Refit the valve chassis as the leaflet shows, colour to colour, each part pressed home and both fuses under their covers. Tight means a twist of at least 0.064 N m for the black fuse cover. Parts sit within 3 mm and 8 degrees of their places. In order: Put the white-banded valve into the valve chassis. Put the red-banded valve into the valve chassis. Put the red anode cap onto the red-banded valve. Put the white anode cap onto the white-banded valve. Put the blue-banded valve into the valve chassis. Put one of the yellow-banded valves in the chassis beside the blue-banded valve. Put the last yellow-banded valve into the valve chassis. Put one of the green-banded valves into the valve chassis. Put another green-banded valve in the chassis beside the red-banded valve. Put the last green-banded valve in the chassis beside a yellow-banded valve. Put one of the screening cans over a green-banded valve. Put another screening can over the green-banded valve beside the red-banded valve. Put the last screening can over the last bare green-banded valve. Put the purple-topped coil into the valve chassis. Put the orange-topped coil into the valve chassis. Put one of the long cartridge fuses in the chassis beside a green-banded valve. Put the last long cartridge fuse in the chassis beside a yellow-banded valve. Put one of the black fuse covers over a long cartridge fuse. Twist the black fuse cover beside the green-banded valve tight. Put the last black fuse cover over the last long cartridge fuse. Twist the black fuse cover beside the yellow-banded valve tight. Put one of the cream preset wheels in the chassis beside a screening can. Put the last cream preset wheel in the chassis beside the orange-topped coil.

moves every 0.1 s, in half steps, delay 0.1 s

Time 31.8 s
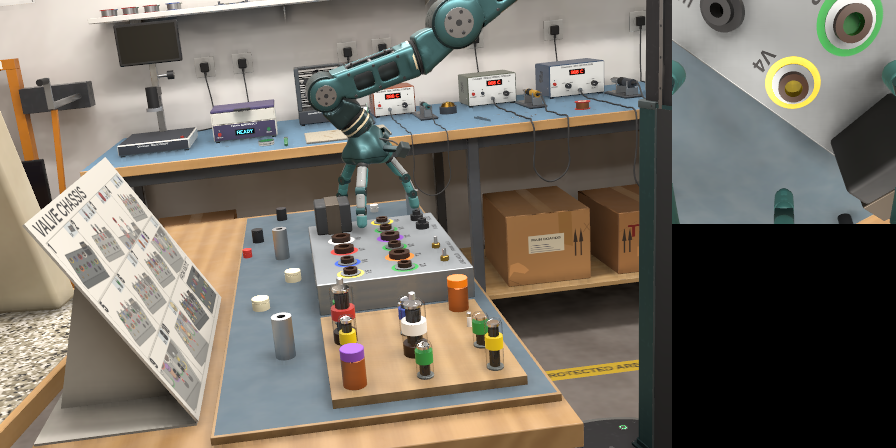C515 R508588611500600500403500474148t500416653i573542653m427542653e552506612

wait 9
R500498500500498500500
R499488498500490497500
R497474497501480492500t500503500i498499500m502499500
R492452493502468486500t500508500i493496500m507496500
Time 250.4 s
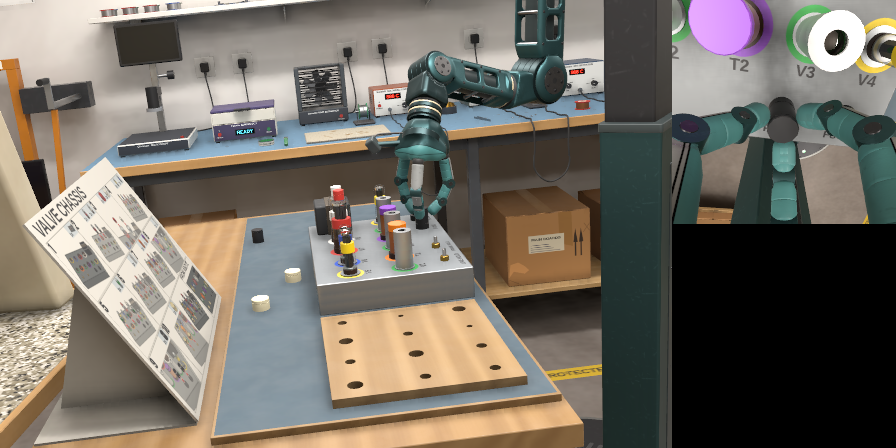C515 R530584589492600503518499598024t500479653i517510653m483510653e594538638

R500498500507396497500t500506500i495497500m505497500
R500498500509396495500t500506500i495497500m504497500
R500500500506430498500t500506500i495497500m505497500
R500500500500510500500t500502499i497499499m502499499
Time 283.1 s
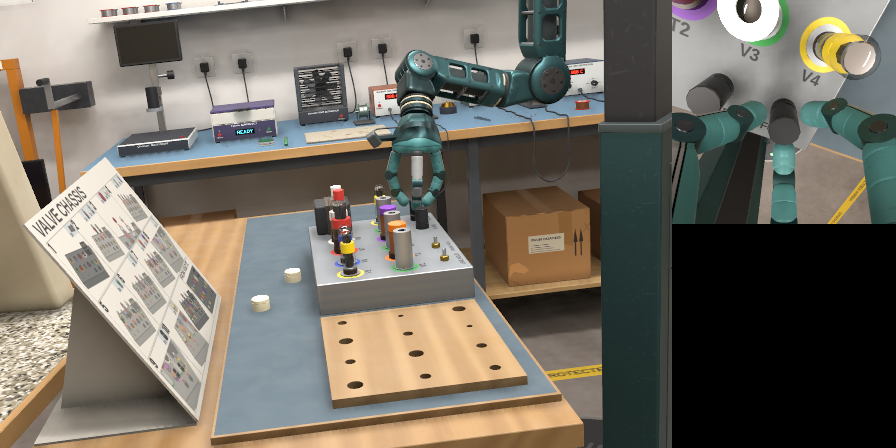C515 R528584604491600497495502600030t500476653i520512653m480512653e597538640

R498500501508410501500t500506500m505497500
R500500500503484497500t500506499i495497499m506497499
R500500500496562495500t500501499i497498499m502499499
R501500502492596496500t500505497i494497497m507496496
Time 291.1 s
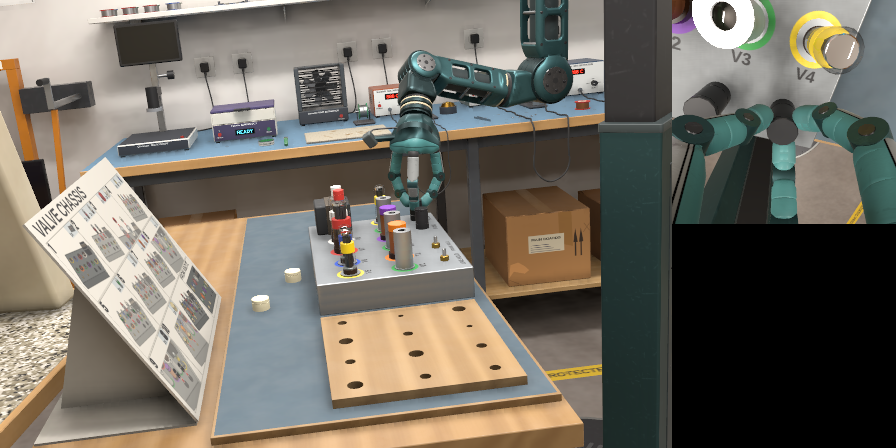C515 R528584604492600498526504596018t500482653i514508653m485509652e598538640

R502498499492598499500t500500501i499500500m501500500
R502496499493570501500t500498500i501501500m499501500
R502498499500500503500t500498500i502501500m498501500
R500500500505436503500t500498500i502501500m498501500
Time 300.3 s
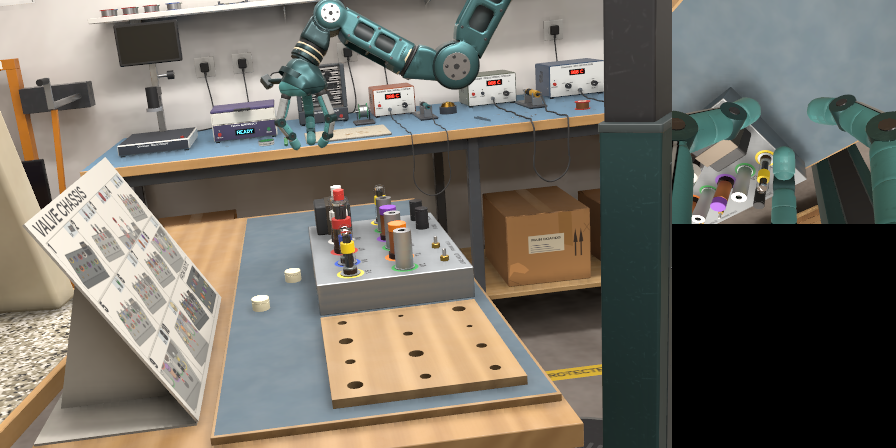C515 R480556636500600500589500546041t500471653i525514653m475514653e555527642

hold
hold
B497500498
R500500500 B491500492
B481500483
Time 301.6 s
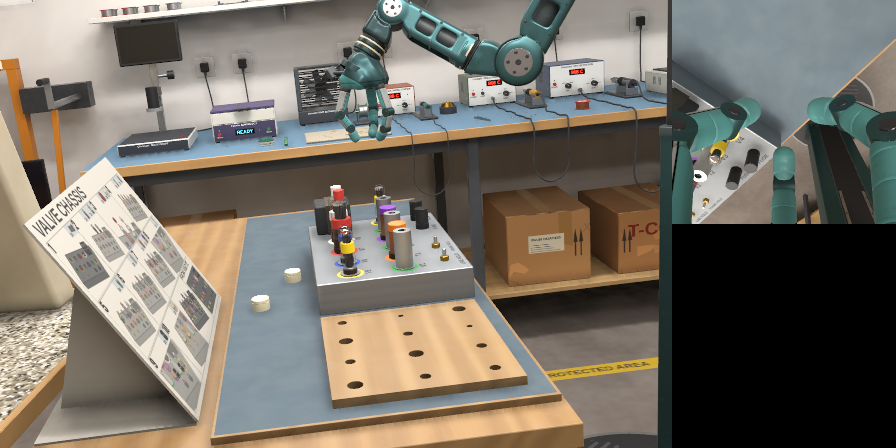C515 R513557642500600500597500524041t500471653i525514653m475514653e588527630

B432504440
B434504442
B438503445
B442503449
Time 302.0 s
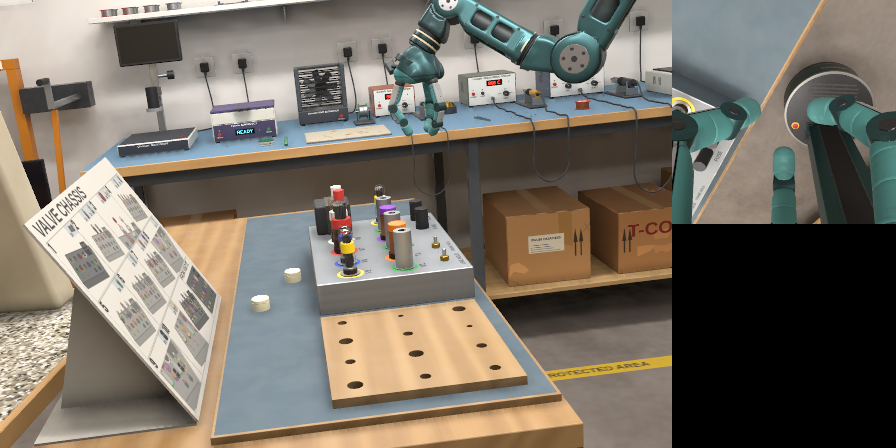C515 R541556641500600500600500506041t500471653i525514653m475514653e611527616

B448503454
B456502461
B464501470
B473501477
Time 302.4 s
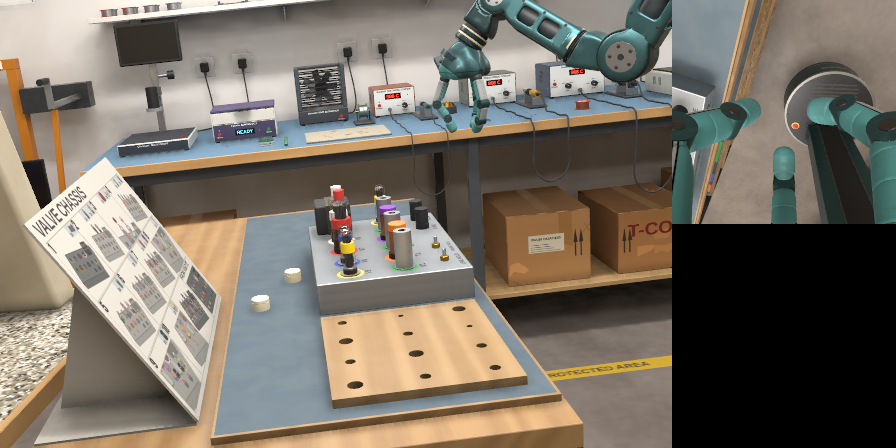C515 R559556637500600500600500493041t500471653i525514653m475514653e627527602

R497502503 B483501484
R497502503 B493501494
B499501504
B500501513
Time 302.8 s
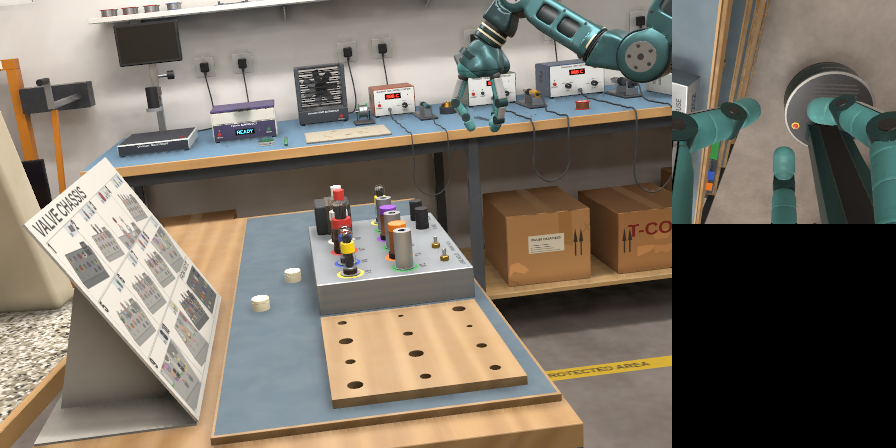C515 R568556634500600500599500487041t500471653i525514653m475514653e633527596

B500501524
R499498496 B500501535
B500501545
B500501553
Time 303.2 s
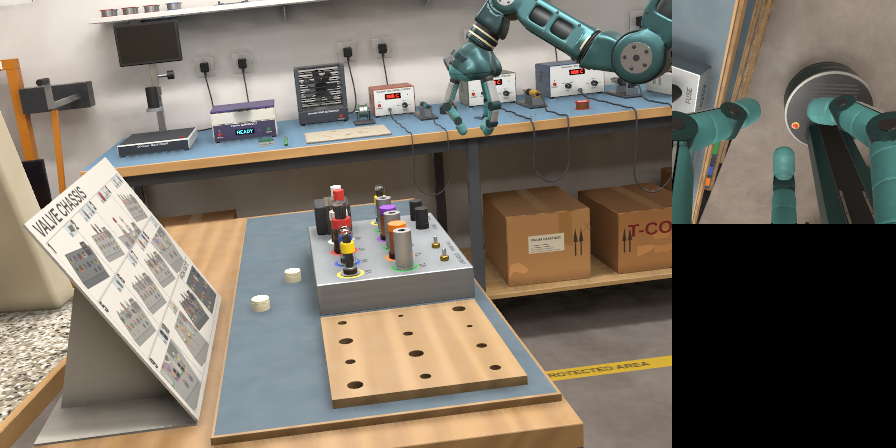C515 R562557627500600500600500493041t500471653i525514653m475514653e629527593

R497500500 B500501561
B500501567
B500501573
B500501576
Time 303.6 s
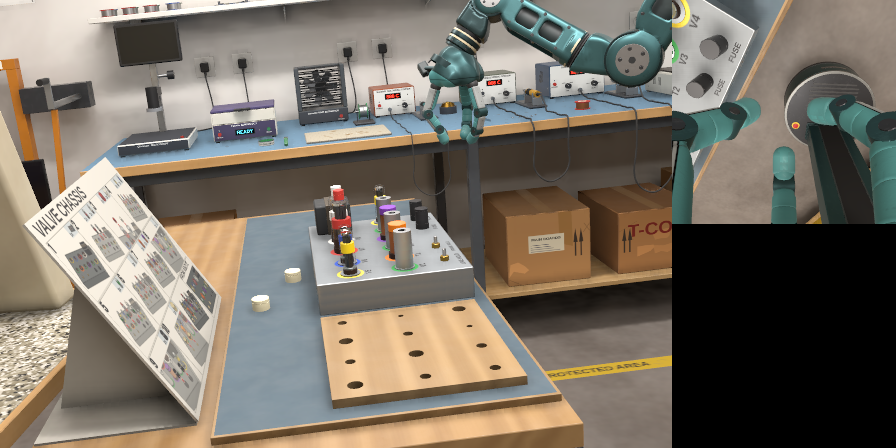C515 R550556606500600500599500512041t500471653i525514653m475514653e622527585

B500501578
B499501579
B499501578
B499501576
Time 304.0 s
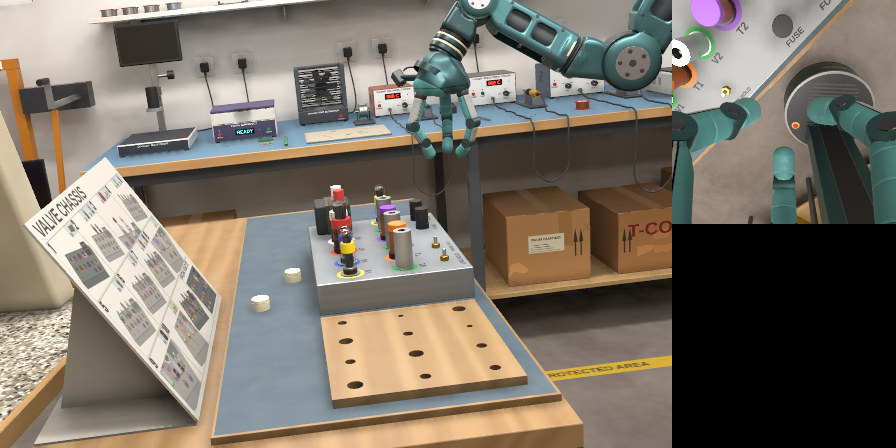C515 R540556575500600500594500535041t500471653i525514653m475514653e616527572

B500501571
B499501565
B499501559
B499501552
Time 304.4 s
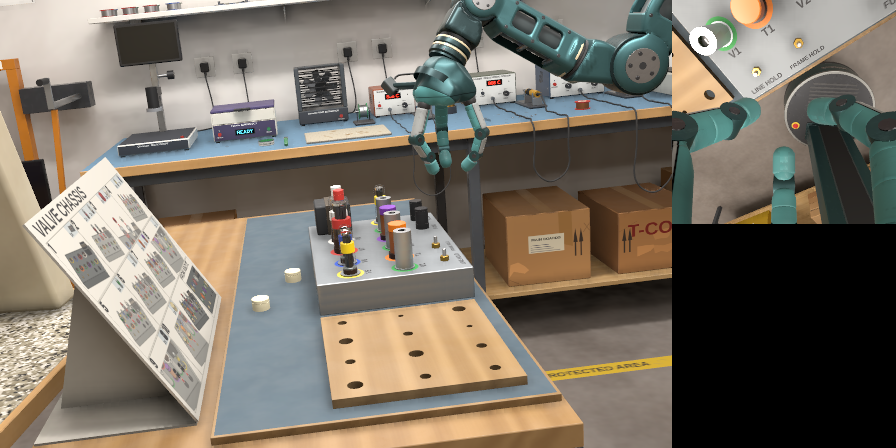C515 R538556549500600500585500552041t500471653i525514653m475514653e613527559

B499501543
R501500502 B499501533
B500501523
R500500503 B500501512
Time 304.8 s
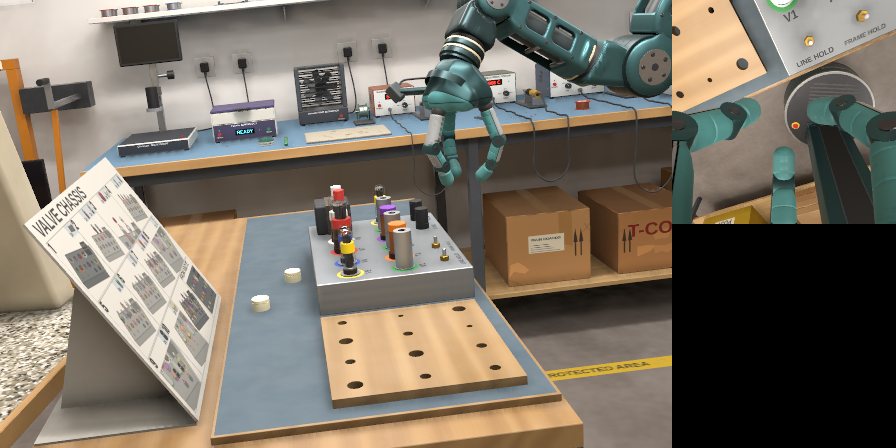C515 R541556527500600500576500565041t500471653i525514653m475514653e613527551

R498500504 B503501507
B512501514
B526501527
R494504499 B539502537
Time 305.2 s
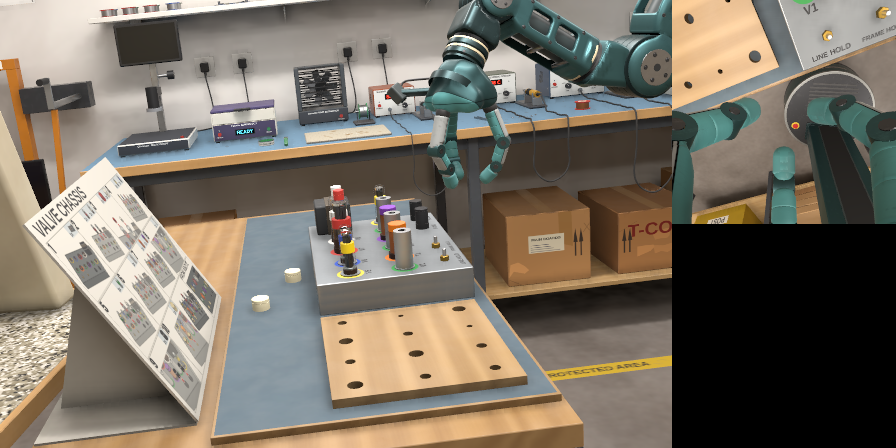C515 R541556523500600500573500568041t500471653i525514653m475514653e610527549

B549502546
B557503554
B561503560
R500500497 B559503561
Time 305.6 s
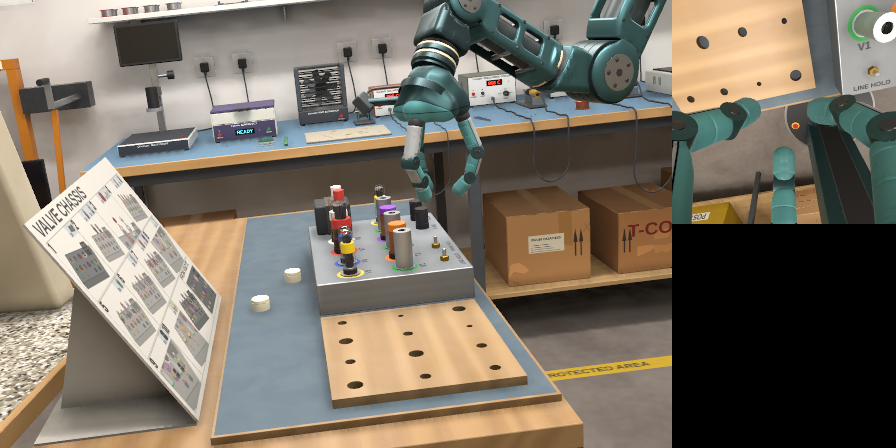C515 R527556506500600500560500580041t500471653i525514653m475514653e592527544

B554502557
B547501549
B538501539
B525500526
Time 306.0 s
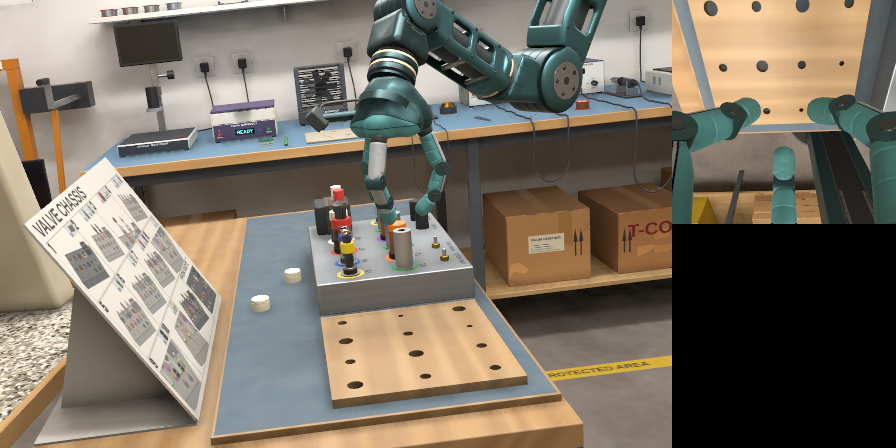C515 R515557487500600500546500589041t500471653i525514653m475514653e571527535

B511499510
R505496503
hold
hold
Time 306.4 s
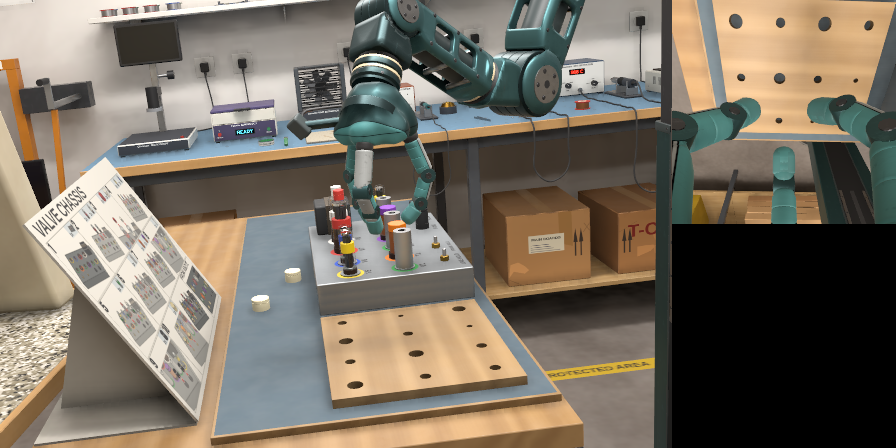C515 R510557480500600500540500592041t500471653i525514653m475514653e565527532

hold
hold
hold
hold
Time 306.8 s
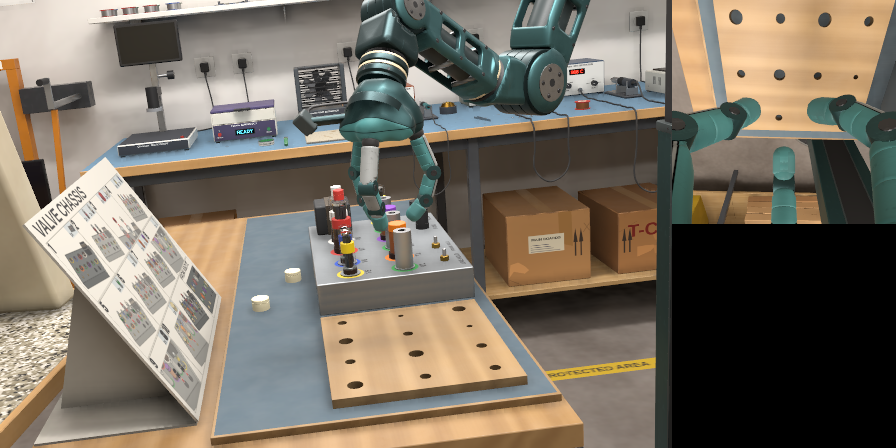C515 R511557480500600500540500592041t500471653i525514653m475514653e566527532

hold
hold
R488500514500502500500 B500500500
R471502528500506500500
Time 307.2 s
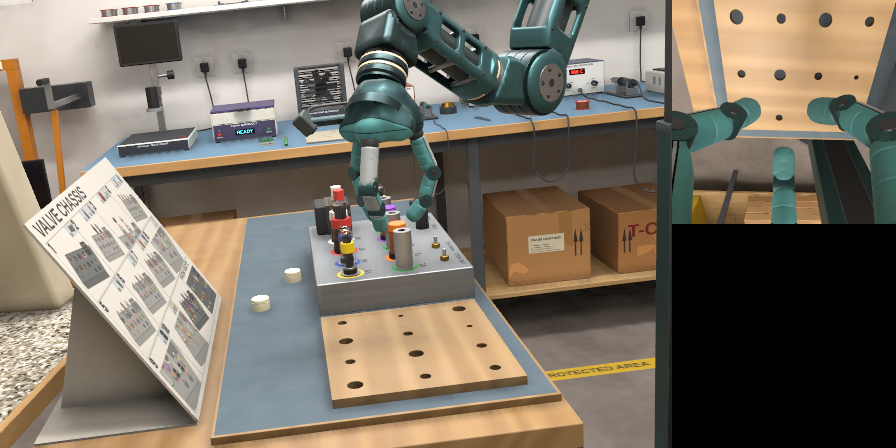C515 R512556480500600500540500592041t500471653i525514653m475514653e566527532

R454500548500512500500
R442500562500516500500
R435500573500518500500
R435498575500520500500
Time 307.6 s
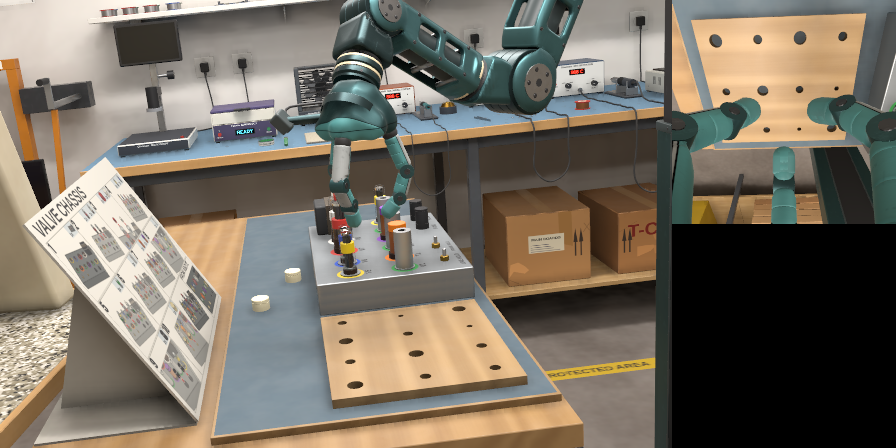C515 R502557489500600500547500588041t500471653i525514653m475514653e562527536

R432498575500522500500
R432500575501522502500
R432502575501522502500
R432504575500524500500
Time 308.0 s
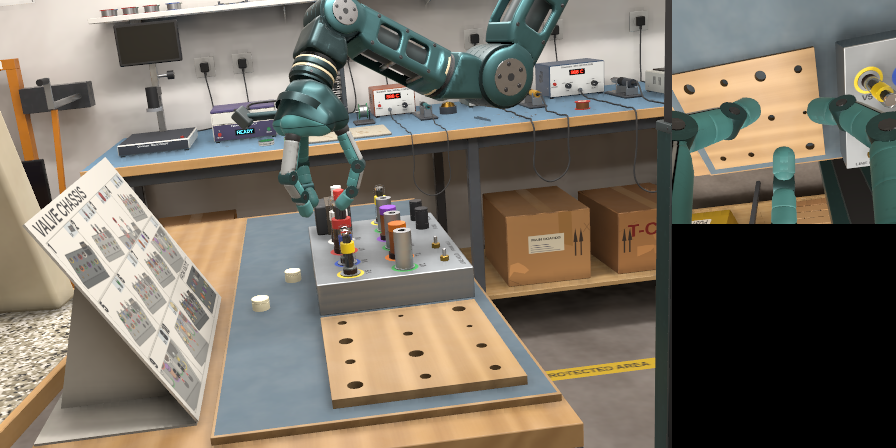C515 R489556504500600499559500581041t500471653i525514653m475514653e555524541

R432510575500524500500
R434518574501524502500
R439532567501522502500
R444544561501522502500
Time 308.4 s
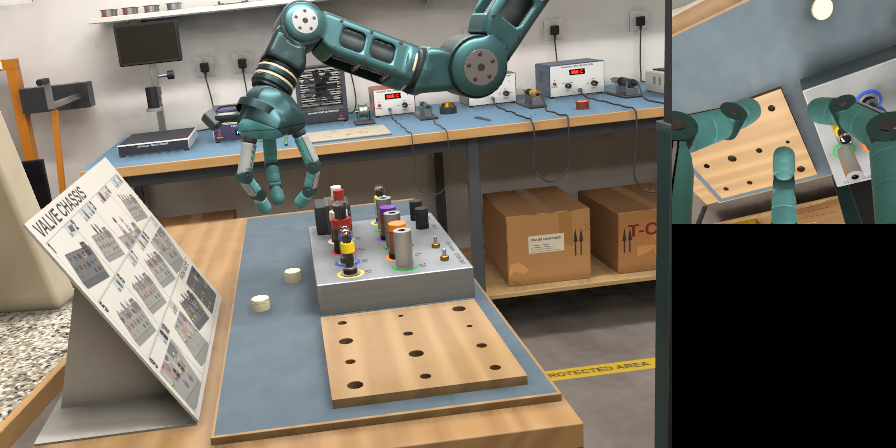C515 R473559522501600500574500567041t500471653i525514653m475514653e547520547

R455556549501520502500
R465566539501518502500
R476574527500516503500
R485578517500514503500
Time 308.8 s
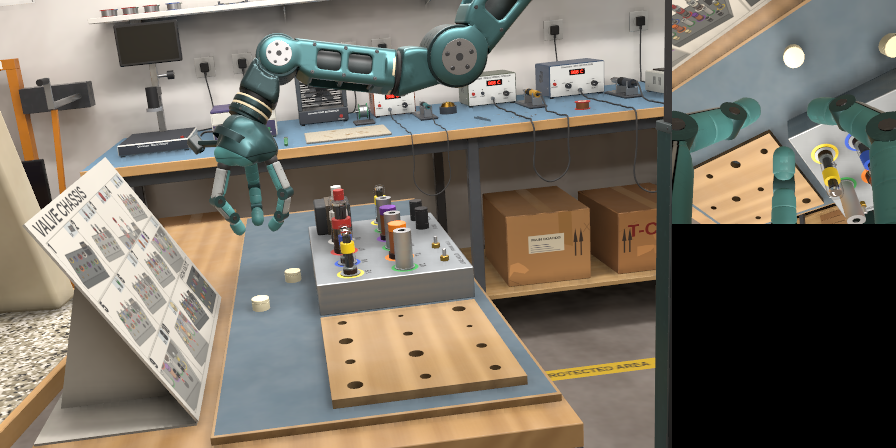C515 R462571534501600500583499555041t500471653i525514653m475514653e542516551

R493566508501510502500
R498544501501506502500
R500522497
hold
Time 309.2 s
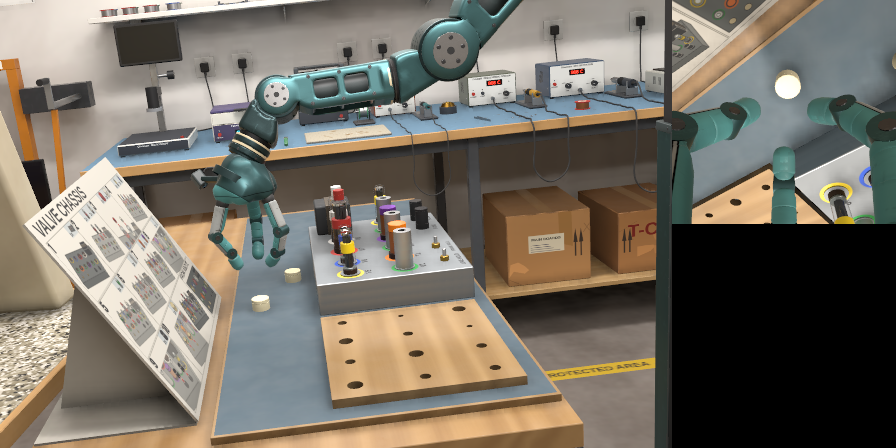C515 R460585537501600500588499548041t500471653i525514653m475514653e540514552

hold
hold
R500502500
R500512500e500510500
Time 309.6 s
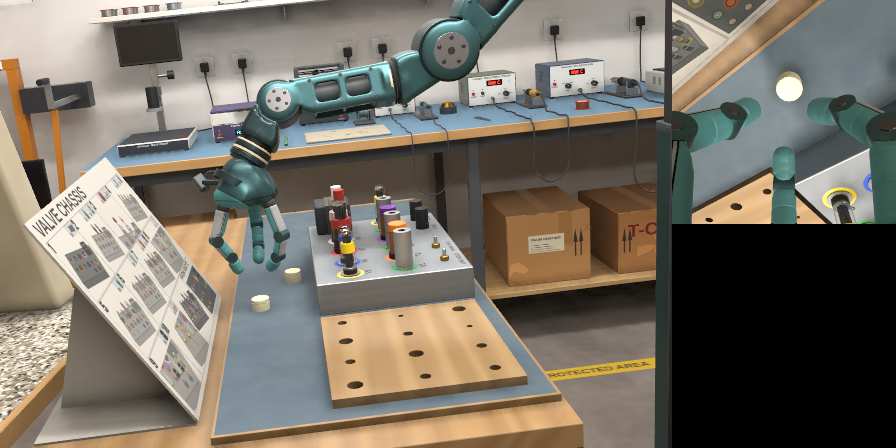C515 R460585536500600500588500548041t500471653i525514653m475514653e540514551

R500526500e500528500
R500538500e500540500
R500540500e500542500
R499534498e500536500
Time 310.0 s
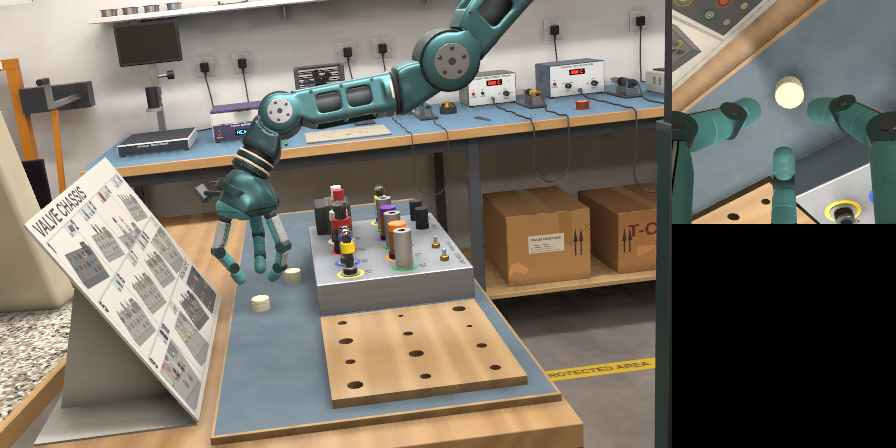C515 R460591536500600500588500548041t500471653i525514653m475514653e540519551

R500518500e500522500
R500504500
hold
hold
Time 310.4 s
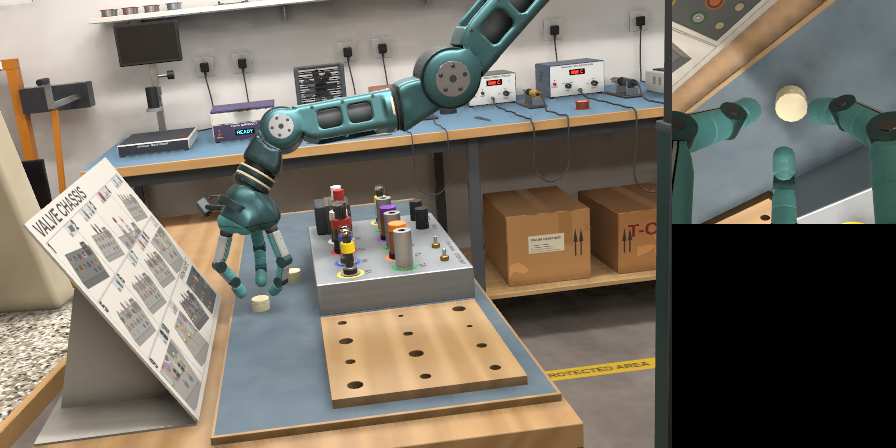C515 R460595536500600500588500548041t500471653i525514653m475514653e540524551

hold
R498516504
R498530510t500504500i497498500m503498500
R498532510t500506500i495497500m505497500
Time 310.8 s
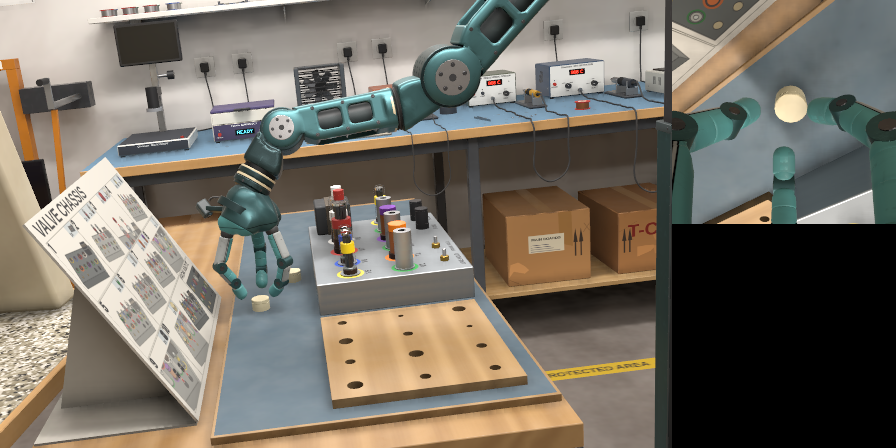C515 R460597537500600500588500548041t500471653i525514653m475514653e539523551

R496526508t500506500
R498514504t500506500i495497500m505497500
Rt500506500i495497500m505497500
Rt500506500i495497500m505497500
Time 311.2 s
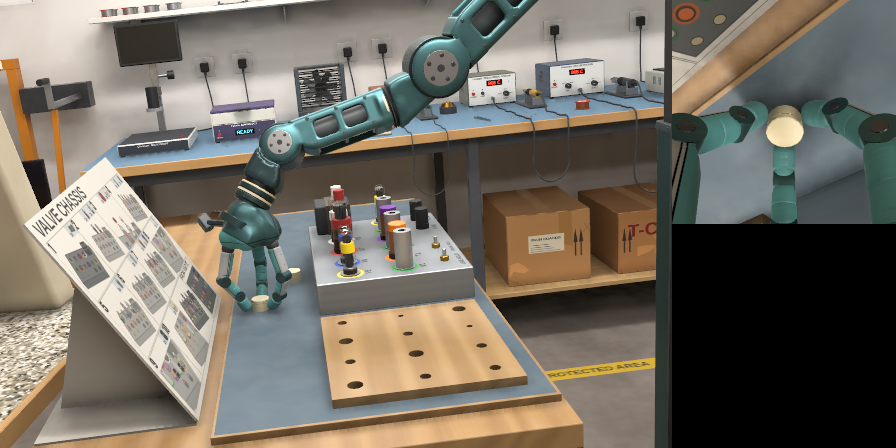C515 R459602538500600500588500548030t500477653i521512653m479512653e536520552

Rt500501500i497498500m502499500
Rt500507496i491495495m509495495
Rt500513493i483490490m517490490
R500498500t500518490i478487485m522487486
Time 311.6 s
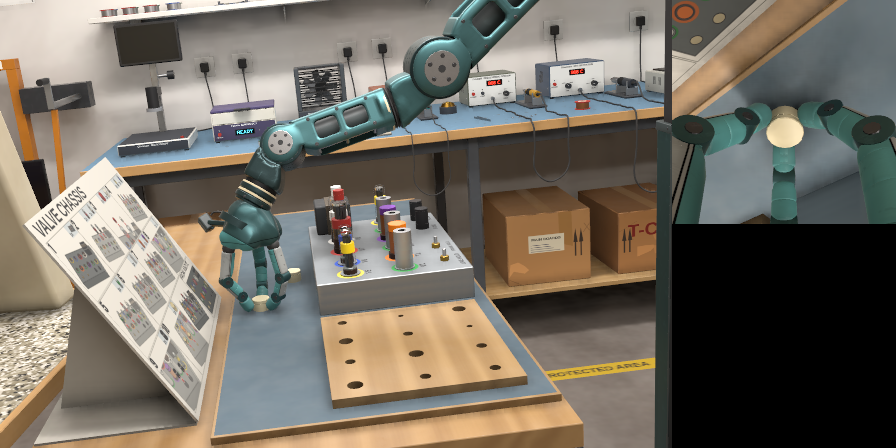C515 R460602538500600500588500548023t500481653i518510653m482510653e536520552

R500484500i479488487m521488487
R501464502
R507440502500496500500t500516492
R511420501500494500500
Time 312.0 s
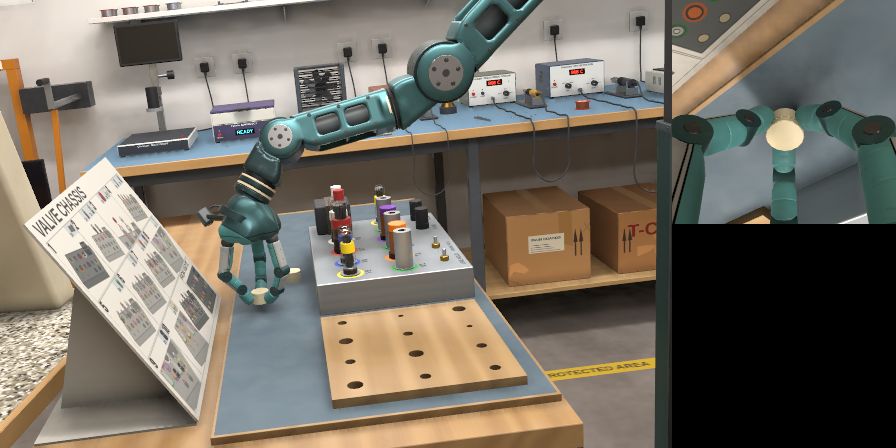C515 R460598538500600500588500548020t500483652i516509652m483510652e538523552

R524412501499492498500
R537412501499492498500
R551422503502492499500
R565434501502492499500
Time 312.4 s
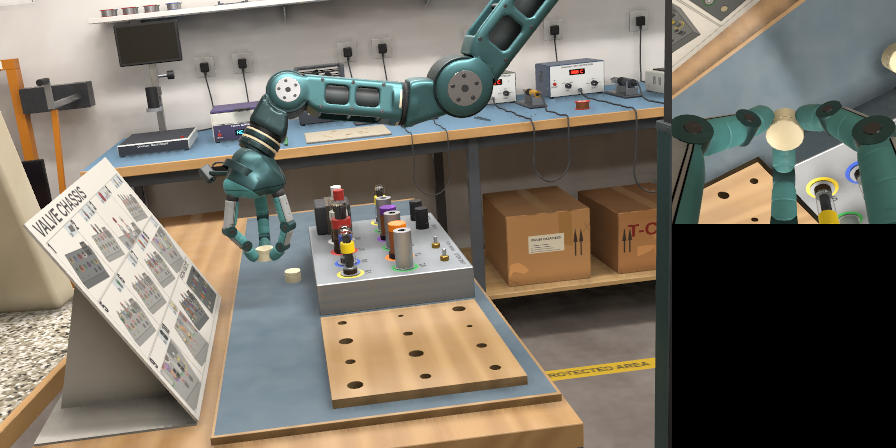C515 R465580538499600499585501553020t500483652i516509652m483510652e545529553

R580450500500490497500
R590462500500488497500
R597476502500488497500
R602488502500490497500
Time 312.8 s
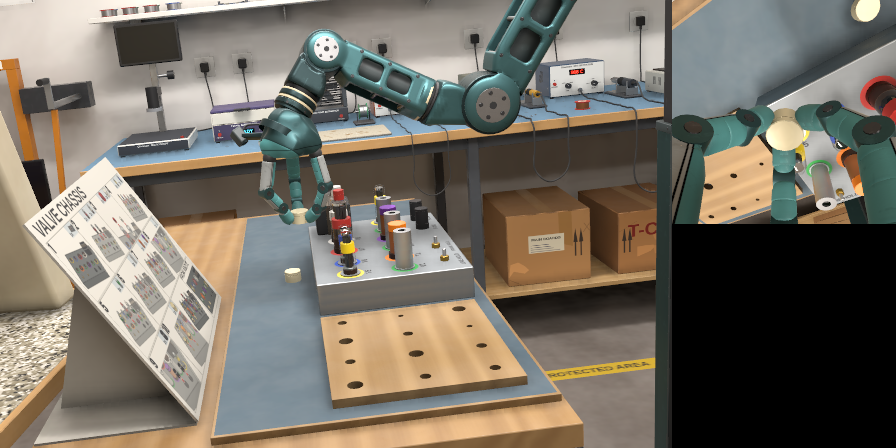C515 R481568539499600500581501559020t500483652i516509652m483510652e556537554

R605496503500490497500
R607502502500488497500
R607508502500488497500
R605512500499488498500
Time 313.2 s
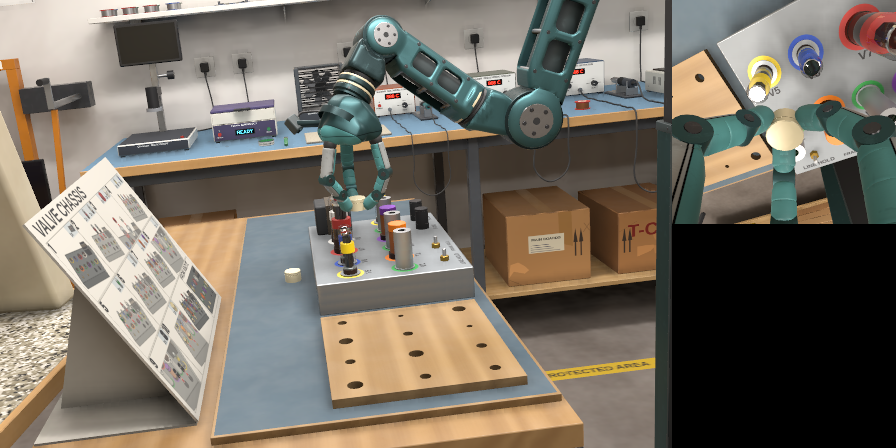C515 R504566539499600500576501565020t500483652i516509652m483510652e573544555

R602522500499490498500
R597534502500492497500
R577548503500492497500
R551556500499494498500
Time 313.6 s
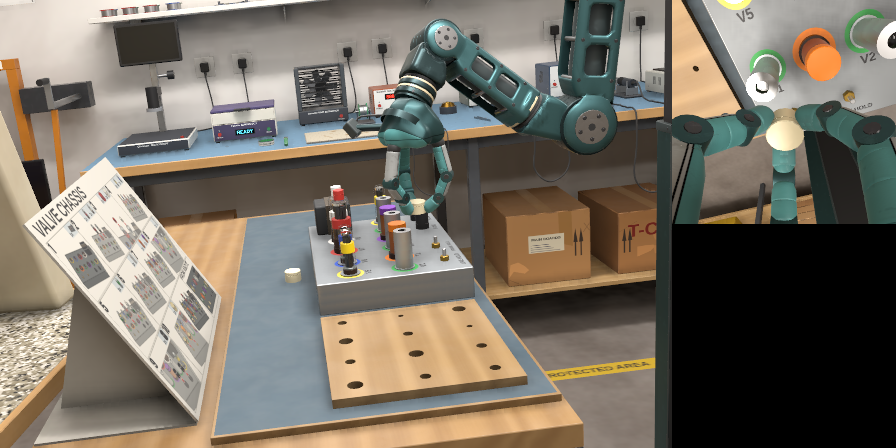C515 R526571540499600500571501571020t500483652i516509652m483510652e595548557

R526554500499496498500
R508544501
R500526500
Ri480489488m521487487
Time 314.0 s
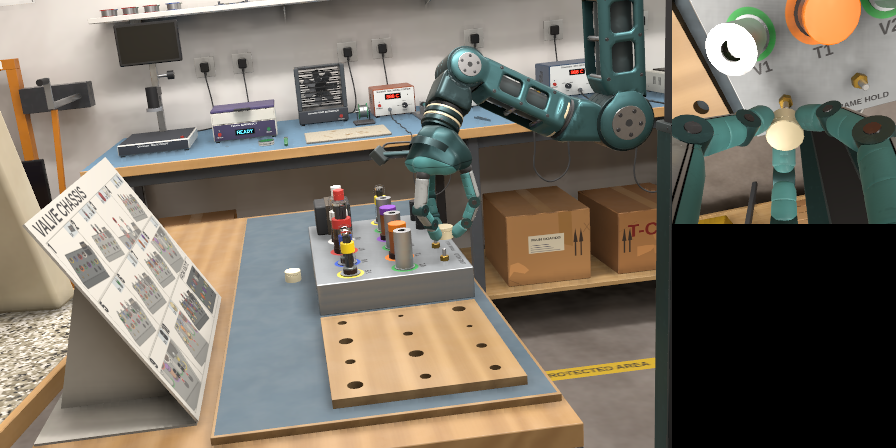C515 R534582540500600499568500573020t500483652i516509652m483510652e607548558

hold
hold
R501506502
R500512503503500500500
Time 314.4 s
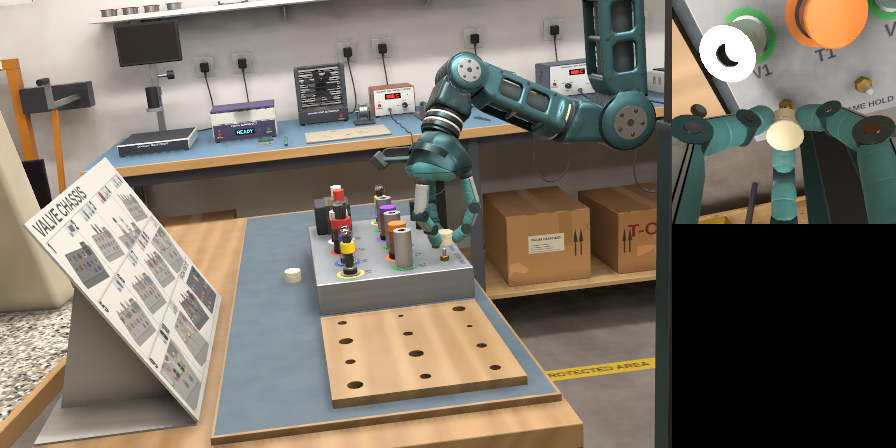C515 R533583540500600499568500573020t500483652i516509652m483510652e607548558

R498516501
R497514500
R500508500
Ri480490489m521487487
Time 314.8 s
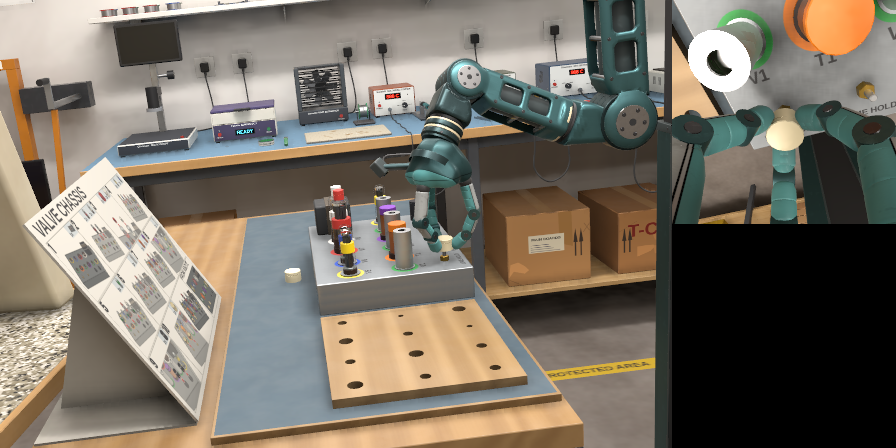C515 R533586540500600501568499573020t500483652i516509652m483510652e608548558

Ri480490489m521487487
Ri480490489m521487487
Ri480490489m521487487
R500506500i480490488m521487486
R500510500i480490488m521487486
R500514500i480490489m521487487
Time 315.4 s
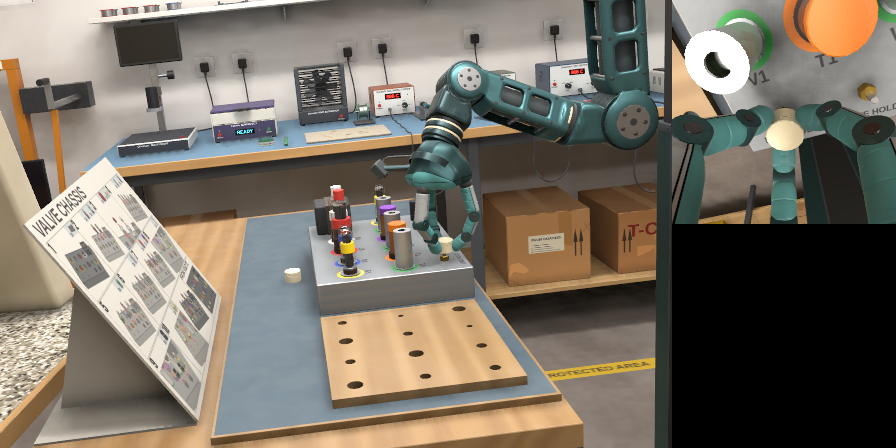C515 R533586540500600501568500573020t500483652i516509652m483510652e608548558

R500514500i480490489m521487487
R500514500t500515493i480490489m521487487
R500518500i480490489m521487487
R500518500i480490489m521487487
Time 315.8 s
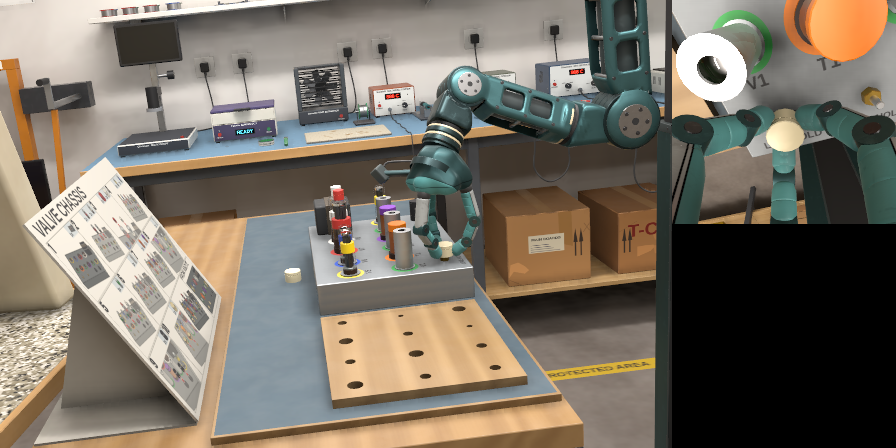C515 R533588540499600500568500573020t500483651i516509652m483510652e609548558

R501518502t500516492i480488488m521488488
hold
hold
R503508500
R503500500t500512495i485491492m516491492
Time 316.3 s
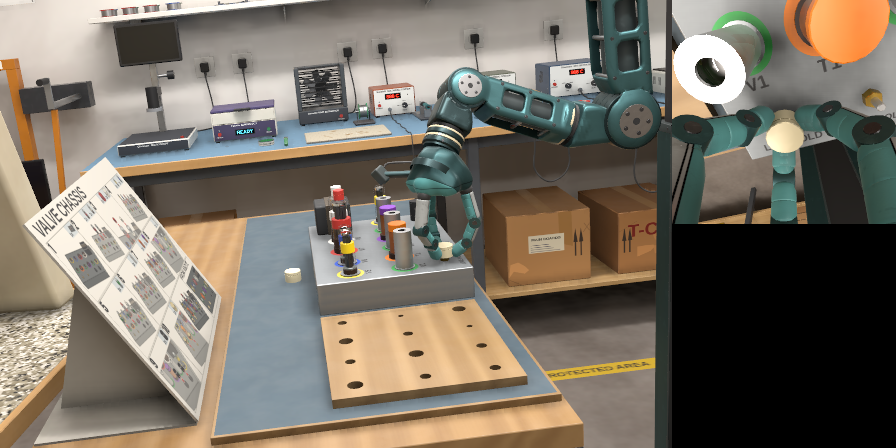C515 R533589540499600500568501573020t500483651i516509651m483510651e609548558

R501500502t500504498i494497498m506497498
Rt500500499i500500499m499500500
Rt500499500i501500500
Rt500499500i501501500m499501500
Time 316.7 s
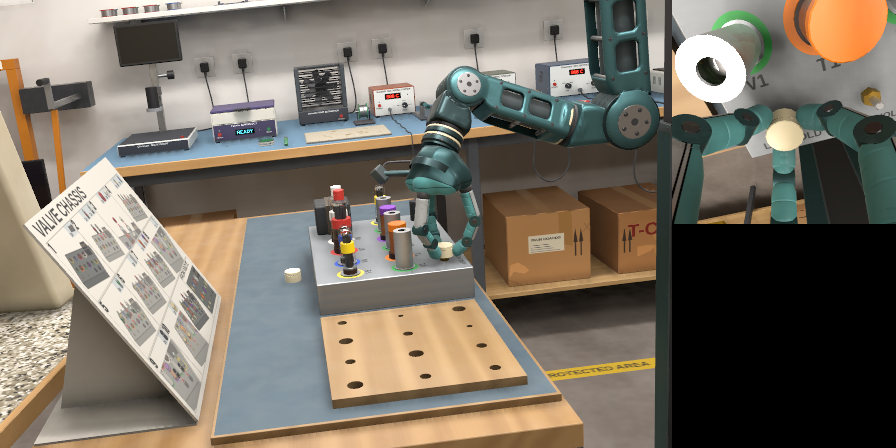C515 R533588540500600501568500573023t500481652i517510652m482511652e609548558

Rt500499500i501501500m498501500
Rt500494500i505503500m495503500
Rt500493500i505503500m495503500
Rt500494500m497502500
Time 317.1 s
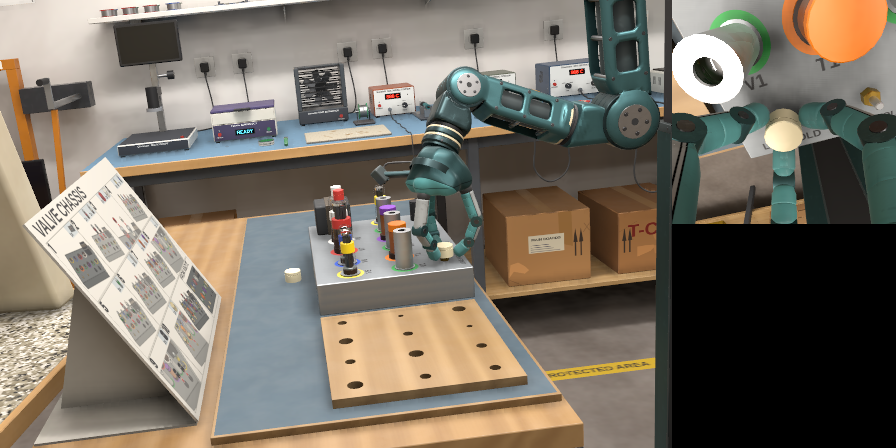C515 R533589540500600501568499573031t500477652i520512652m479512652e609548558

hold
R499496498t500498500i502501500m499501500
R499480498
R499460498
